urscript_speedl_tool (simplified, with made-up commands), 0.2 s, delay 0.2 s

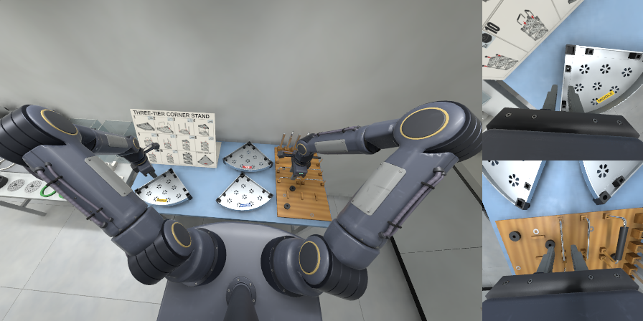R 248 681 369, 0 100 0, 8 0 100, 32. L -438 704 385, 0 100 0, 65 0 -76, 20. Base. Camera 785, 0 84 55, 100 0 0

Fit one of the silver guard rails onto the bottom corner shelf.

right: speedl(in_tool([-0.003, -0.001, 0.079, 0.00, 0.00, 0.00]), a=5)
right: rq_move(181)
left: speedl(in_tool([-0.002, 0.000, -0.002, 0.00, 0.00, 0.00]), a=5)
left: rq_move(208)
set_base([0.000, 0.000, 0.00])
